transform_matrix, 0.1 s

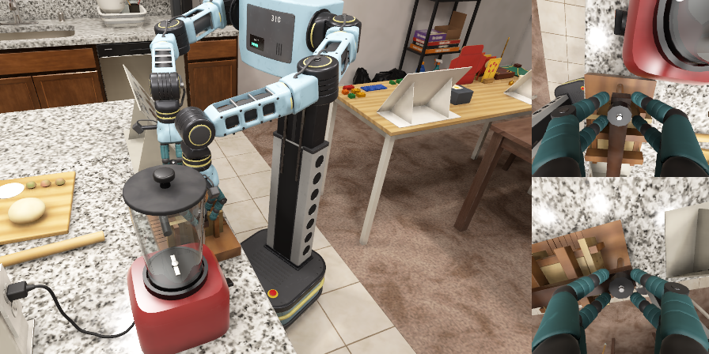R 531 47 160, -1 0 -100, -56 -83 1, 27, tips 19 -22 131, 19 21 131, -19 22 131, -19 -22 131. L 614 269 160, -1 0 -100, 96 -27 -1, 28, tips 19 22 131, 19 -22 131, -19 -25 131, -19 24 131. Base. Camera 1023 825 729, -62 -55 -56, -69 73 5
right matrix: 0.829 -0.560 -0.009 0.531 -0.560 -0.829 -0.003 0.047 -0.006 0.008 -1.000 0.160; gripper: 0.027; thumb: 0.019 -0.022 0.131; index: 0.019 0.021 0.131; middle: -0.019 0.022 0.131; ring: -0.019 -0.022 0.131
left matrix: 0.268 0.963 -0.007 0.614 0.963 -0.268 -0.004 0.269 -0.006 -0.006 -1.000 0.160; gripper: 0.028; thumb: 0.019 0.022 0.131; index: 0.019 -0.022 0.131; middle: -0.019 -0.025 0.131; ring: -0.019 0.024 0.131
base: 0.000 0.000 0.000

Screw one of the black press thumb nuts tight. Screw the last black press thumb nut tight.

right matrix: 0.879 -0.478 -0.010 0.531 -0.478 -0.879 -0.005 0.046 -0.007 0.009 -1.000 0.160; index: 0.019 0.022 0.131; ring: -0.019 -0.022 0.130
left matrix: -0.095 0.995 -0.011 0.612 0.996 0.095 0.000 0.269 0.001 -0.011 -1.000 0.161; gripper: 0.027; index: 0.019 -0.021 0.131; middle: -0.019 -0.022 0.131; ring: -0.019 0.022 0.131
